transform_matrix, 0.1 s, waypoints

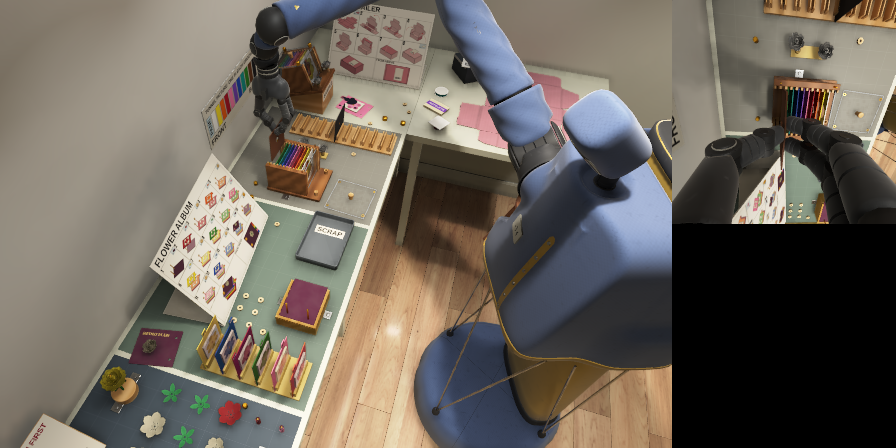R 770 -512 219, -3 8 -100, -95 32 6, 0, tips 0 -9 175, 15 10 177, -15 10 177. Base. Camera 626 655 1204, -2 -62 -78, -100 3 1
matrix: -0.322 -0.946 -0.032 0.770 -0.944 0.318 0.084 -0.512 -0.069 0.057 -0.996 0.219; gripper: 0.000; thumb: 0.000 -0.009 0.175; index: 0.015 0.010 0.177; middle: -0.015 0.010 0.177
base: 0.000 0.000 0.000

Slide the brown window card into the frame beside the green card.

matrix: -0.329 -0.944 -0.019 0.770 -0.942 0.327 0.075 -0.513 -0.065 0.042 -0.997 0.215; thumb: 0.000 0.004 0.169; index: 0.015 -0.001 0.173; middle: -0.015 -0.002 0.172
